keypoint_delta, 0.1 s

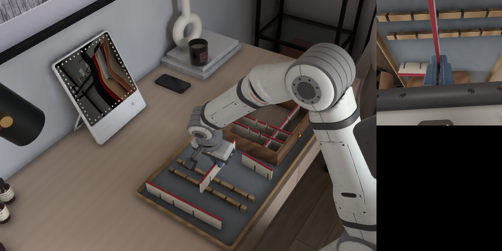R 33 899 833, 17 95 26, -83 -1 55, 3. Camera 1779, -4 67 74, 100 6 0

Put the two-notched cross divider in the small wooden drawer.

R528482528488500511492500501
